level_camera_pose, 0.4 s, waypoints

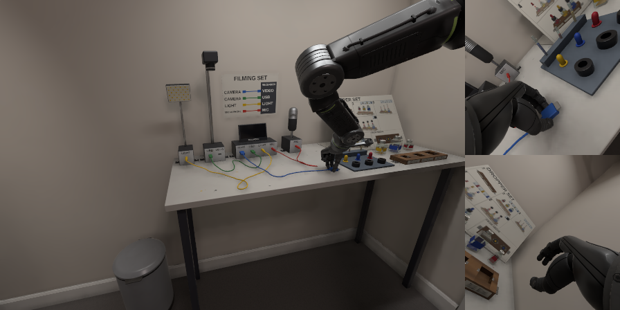R 950 198 742, 14 69 71, -2 -71 70, 30, tips 12 18 104, 20 61 105, 5 61 105, -8 33 56, -18 33 50. L 399 332 736, 0 100 -1, 1 -1 -100, 16, tips 12 -25 105, 20 -53 105, 5 -53 105, -8 -34 49, -18 -33 44. Base. Camera 1164, -1 33 94, 100 4 0
R737550436514569571498429570030t500500500i500500500m500500500r500500500l500500500 L600583434500600499501499400016t500500500i500500500m500500500r500500500l500500500 B500500500

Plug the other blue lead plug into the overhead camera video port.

R737550436513569571497429570030r500500499 L600578434500600501501501400001t502477491i499509497m500511495r500499499l500499499
